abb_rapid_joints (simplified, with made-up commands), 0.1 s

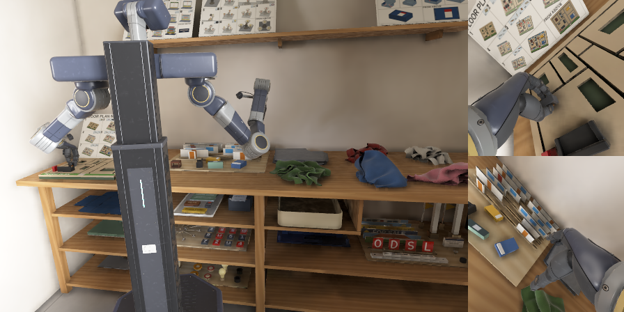R joints 94 46 -43 110 61 -102 -16, 352 -461 223, 0 0 -100, 100 0 0, 96, tips 15 -12 123, 21 106 124, 4 106 125, -13 107 122, -28 104 102. L joints 70 57 -60 49 76 -60 -53, 534 541 44, 3 2 -100, -97 25 -3, 13, tips 15 -32 124, 23 -60 125, 6 -59 125, -10 -43 55, -22 -42 51. Torso joints 558. Base. Camera -1102 -239 477, 96 -7 -26, -8 -100 -3
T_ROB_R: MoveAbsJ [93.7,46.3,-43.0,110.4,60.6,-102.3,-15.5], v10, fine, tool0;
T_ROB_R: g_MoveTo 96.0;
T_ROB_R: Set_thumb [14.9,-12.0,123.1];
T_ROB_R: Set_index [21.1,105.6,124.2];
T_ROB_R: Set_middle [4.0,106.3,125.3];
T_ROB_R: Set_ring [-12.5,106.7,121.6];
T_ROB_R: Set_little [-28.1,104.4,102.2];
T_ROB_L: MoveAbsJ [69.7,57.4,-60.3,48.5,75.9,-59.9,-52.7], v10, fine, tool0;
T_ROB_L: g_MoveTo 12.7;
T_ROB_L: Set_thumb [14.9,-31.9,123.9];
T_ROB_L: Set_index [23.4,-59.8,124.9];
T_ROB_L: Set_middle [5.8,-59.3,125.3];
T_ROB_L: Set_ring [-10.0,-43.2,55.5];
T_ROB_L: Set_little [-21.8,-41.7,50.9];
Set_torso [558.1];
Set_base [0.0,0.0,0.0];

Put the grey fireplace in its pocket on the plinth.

T_ROB_L: MoveAbsJ [69.7,57.3,-60.4,48.6,75.8,-59.9,-52.7], v20, fine, tool0;
T_ROB_L: g_MoveTo 10.9;
T_ROB_L: Set_thumb [14.4,-30.8,123.9];
T_ROB_L: Set_index [23.3,-59.8,124.9];
T_ROB_L: Set_ring [-10.1,-43.5,55.3];
T_ROB_L: Set_little [-21.4,-41.7,50.9];
Set_base [0.0,0.1,0.0];
